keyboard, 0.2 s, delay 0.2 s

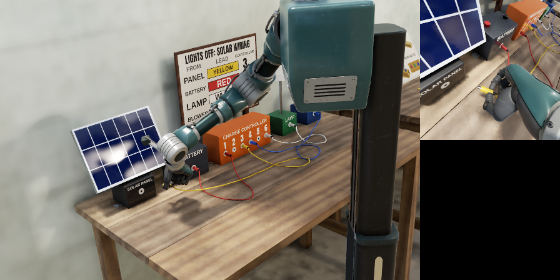R -192 707 1354, -36 93 5, 42 12 90, 0, tips 18 36 106, 18 58 107, 6 45 63, -10 43 56, -22 42 51. Base. Camera 770, -3 37 93, 100 8 0

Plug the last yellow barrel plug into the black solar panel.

> a24 f10 s11 k1 e7 j1
